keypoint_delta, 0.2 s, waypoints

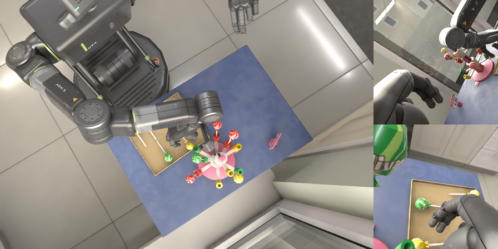R -13 1036 115, 18 96 -20, -98 14 -17, 34, tips 15 23 124, 24 71 125, 6 71 125, -10 40 66, -21 39 59. L 146 839 428, 25 87 -42, 8 41 91, 33, tips 15 -23 124, 24 -71 126, 6 -71 125, -10 -40 66, -21 -39 60. Camera 1899, -1 99 16, 100 1 0

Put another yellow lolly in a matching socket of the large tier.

R514501498498502506502498490t500500500i500500500m500500500r500500500l499500499 L500500500501501505500497496t500500500i500500500m500500500r500499499l500500500
